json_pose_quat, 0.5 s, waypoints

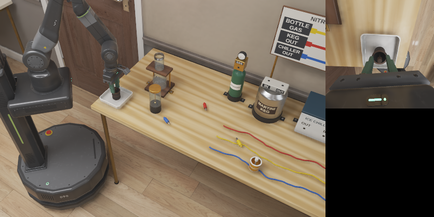R 393 -104 71, 0 0 -100, -60 -80 0, 36. Base. Camera 370 -1354 1184, 15 68 -72, 98 -22 -1
{"arm": {"position": [0.393, -0.104, 0.071], "rotation": [0.000, -0.948, 0.319, 0.001], "gripper": 0.036}, "base": [0.000, 0.000, 0.000]}

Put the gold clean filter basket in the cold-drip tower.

{"arm": {"position": [0.394, -0.104, 0.110]}}
